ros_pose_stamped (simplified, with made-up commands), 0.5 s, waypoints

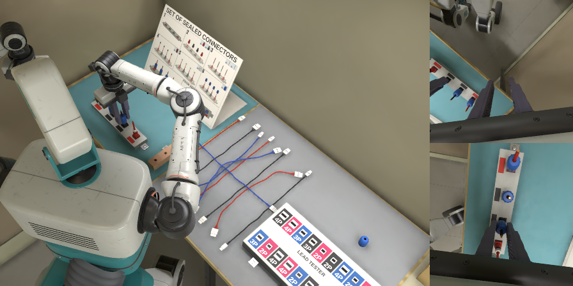R 459 98 63, 1 1 -100, 85 -53 1, 24. L 370 311 194, 0 0 -100, -33 95 0, 34. Base. Camera -412 -464 1278, 57 15 -81, 26 -97 0
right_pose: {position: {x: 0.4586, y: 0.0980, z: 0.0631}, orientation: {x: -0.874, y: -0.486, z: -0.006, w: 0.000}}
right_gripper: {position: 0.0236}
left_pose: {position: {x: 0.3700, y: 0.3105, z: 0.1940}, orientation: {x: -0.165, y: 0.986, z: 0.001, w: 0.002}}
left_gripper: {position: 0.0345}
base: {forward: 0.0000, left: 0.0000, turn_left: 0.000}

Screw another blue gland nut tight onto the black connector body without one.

right_pose: {position: {x: 0.4611, y: 0.0979, z: 0.0638}, orientation: {x: -0.874, y: -0.487, z: 0.001, w: -0.002}}
right_gripper: {position: 0.0157}
left_pose: {position: {x: 0.3708, y: 0.3105, z: 0.1935}, orientation: {x: -0.165, y: 0.986, z: 0.001, w: 0.001}}
